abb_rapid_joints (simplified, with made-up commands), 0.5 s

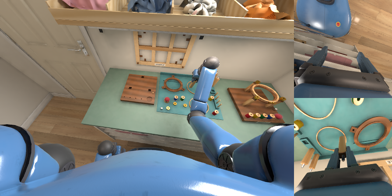R joints 16 34 97 1 -111 -7, 630 -373 963, 33 -8 -94, 15 99 -3, 23. L joints -3 -46 136 0 -90 3, 161 212 737, 0 0 -100, 0 100 0, 94. Torso joints 612. Base. Camera 100 0 1525, 55 0 -84, 0 -100 0
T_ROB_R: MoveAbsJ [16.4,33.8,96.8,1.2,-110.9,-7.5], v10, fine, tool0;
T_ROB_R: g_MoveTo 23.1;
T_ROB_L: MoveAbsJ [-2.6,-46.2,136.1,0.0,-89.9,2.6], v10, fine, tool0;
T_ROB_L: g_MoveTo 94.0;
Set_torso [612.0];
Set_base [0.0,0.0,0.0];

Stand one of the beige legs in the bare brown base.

T_ROB_R: MoveAbsJ [3.0,30.5,102.7,-1.2,-110.9,4.7], v300, fine, tool0;
T_ROB_R: g_MoveTo 11.9;
Set_base [0.2,0.1,0.0];
